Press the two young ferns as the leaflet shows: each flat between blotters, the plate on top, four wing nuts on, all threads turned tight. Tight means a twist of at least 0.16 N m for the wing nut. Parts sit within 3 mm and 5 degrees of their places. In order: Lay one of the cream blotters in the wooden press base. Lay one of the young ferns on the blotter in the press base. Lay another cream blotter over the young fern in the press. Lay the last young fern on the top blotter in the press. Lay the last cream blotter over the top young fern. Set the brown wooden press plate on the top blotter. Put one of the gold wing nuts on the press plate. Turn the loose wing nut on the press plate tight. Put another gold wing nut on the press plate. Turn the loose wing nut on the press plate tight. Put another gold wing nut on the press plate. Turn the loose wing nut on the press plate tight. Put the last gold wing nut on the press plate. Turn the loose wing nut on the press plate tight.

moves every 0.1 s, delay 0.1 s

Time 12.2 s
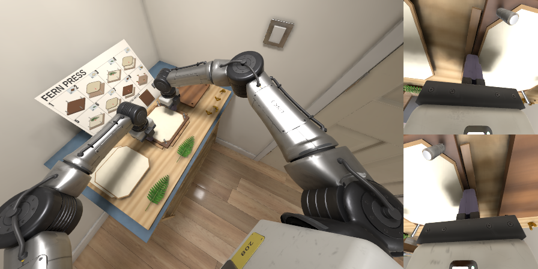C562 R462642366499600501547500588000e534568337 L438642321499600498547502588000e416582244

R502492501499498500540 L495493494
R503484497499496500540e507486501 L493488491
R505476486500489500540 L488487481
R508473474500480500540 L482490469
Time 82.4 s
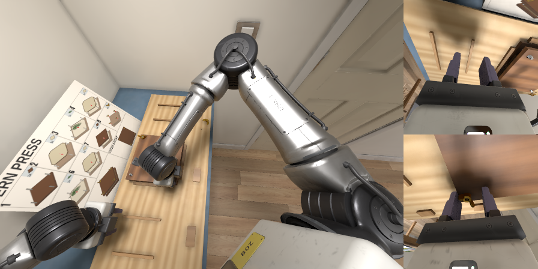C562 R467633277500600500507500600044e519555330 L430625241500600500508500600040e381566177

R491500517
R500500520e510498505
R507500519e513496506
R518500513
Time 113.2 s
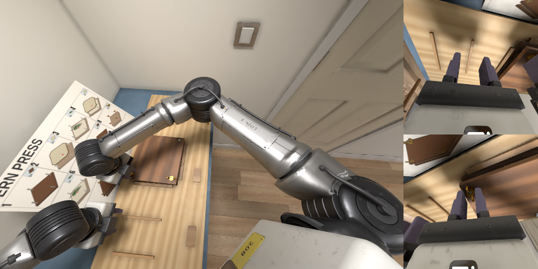C562 R432628280500600500529500596033e502573319 L430626241500600500508500600040e381566177

R528489525500504500500e528489523
R537494534500506500500
R543499539500507500500
R545502541500508500500
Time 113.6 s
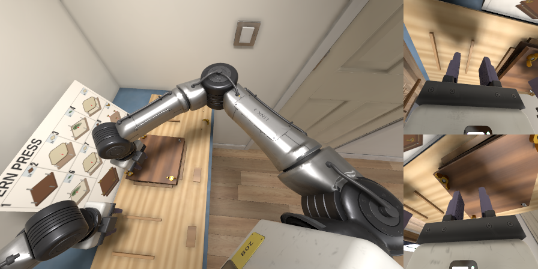C562 R446625292499600500536500593033e518570330 L430625241500600500508500600040e381566177

R545504540500507499500e551498524
R544505540500507499500
R544504541500507500500
R545505541500507500500
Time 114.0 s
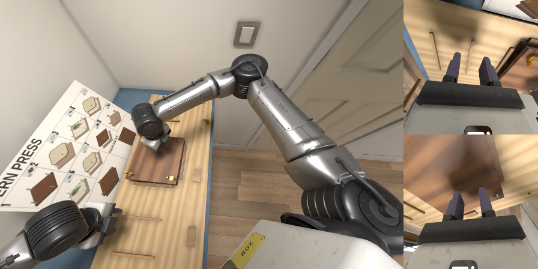C562 R465627310499600500546500589033e541570339 L430625241500600500508500600040e381566177

R545505540500507499500
R544506540500507499500e551499506
R544508540500507500500e552497503
R544509540500508500500
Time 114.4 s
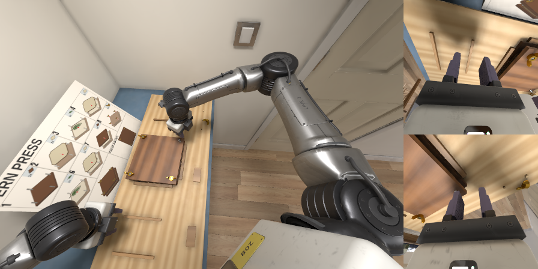C562 R484630327500600500555500584033e564571342 L430626241500600500508500600040e381567177

R544510540500507500500
R544512540500507499500
R538511534500506499500
R527508525500505500500
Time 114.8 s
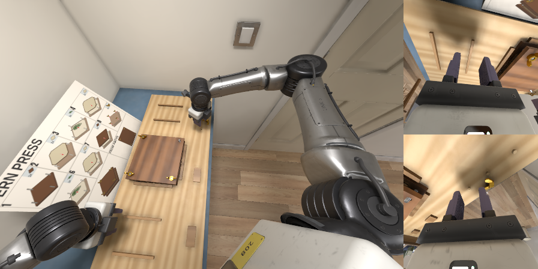C562 R502634343500600500563500578033e582572340 L430626241500600500508500600040e381566177

R515504514
R506502506
hold
hold
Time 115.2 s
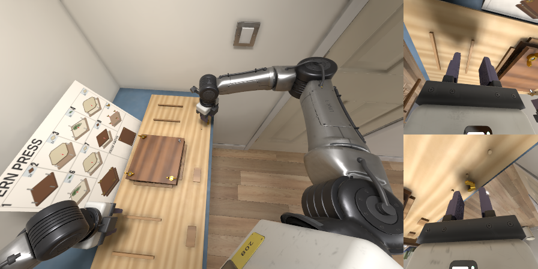C562 R506636347500600500565500576033e586573339 L430626241500600500508500600040e381566177

hold
R502509498500502500500
R503518497500503500500
R503522497
R501519499e498505500
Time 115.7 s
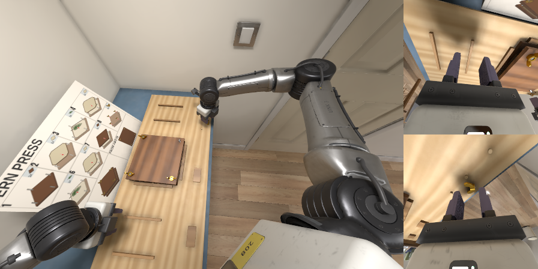C562 R507640346500600500567500575033e586576339 L430626241500600500508500600040e381566177

R500514500e496501501
R499509500500500500479e496500501
R500504500e499502500
hold
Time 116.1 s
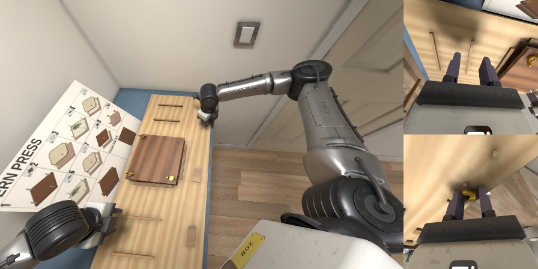C562 R507646346500600500567500575033e585576339 L430625241500600500508500600040e381566177

hold
hold
hold
hold
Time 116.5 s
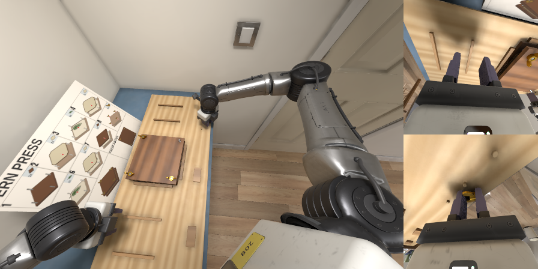C562 R507646346500600500567500575020e585576339 L430626241500600500508500600040e381566177

hold
R500493500
R499485499
R497478497
R493475494500499500500
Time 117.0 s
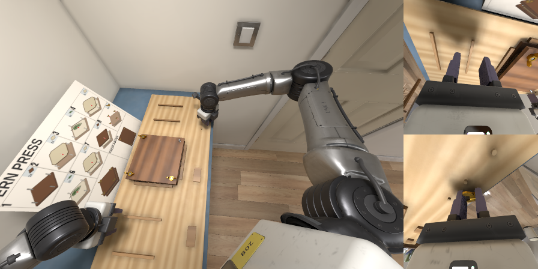C562 R507642346500600500567500575020e586574339 L430626241500600500508500600040e381566177

R486476486500496500500
R477479478500494500500
R470483472500493500500
R466485468500492500500e464494505
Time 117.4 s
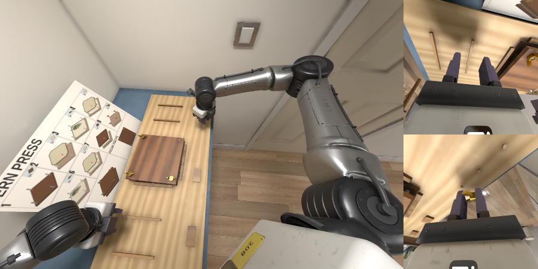C562 R498631337500600500561500579020e579572341 L430626241500600500508500600040e381566177

R465488466500491500500e460493504
R464492465500491500500e460494503
R464496464500491500500
R464497464500490500500
